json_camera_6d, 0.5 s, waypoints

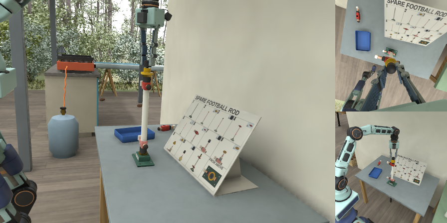R -75 -197 959, -7 97 23, 78 20 -59, 30. Base. Camera 453, 7 -97 -23
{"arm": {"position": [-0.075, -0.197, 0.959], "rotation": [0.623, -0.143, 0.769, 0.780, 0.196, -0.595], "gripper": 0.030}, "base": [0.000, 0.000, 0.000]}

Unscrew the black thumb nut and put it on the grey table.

{"arm": {"position": [-0.075, -0.196, 0.959], "rotation": [-0.362, -0.245, 0.900, 0.930, -0.023, 0.367], "gripper": 0.019}, "base": [0.000, 0.000, 0.000]}
